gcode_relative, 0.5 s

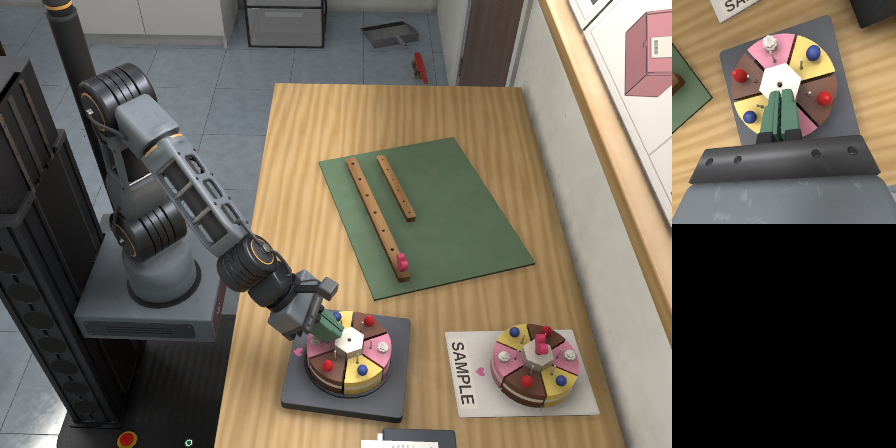R 432 -255 95, 69 -16 -70, -22 -98 0, 1. Base. Camera 467 -886 1002, -3 70 -72, 100 4 0

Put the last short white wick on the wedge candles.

G91 G1 X-0.2 Y-0.2 Z-0.4 A0.3 B0.0 C-0.3 S26.3
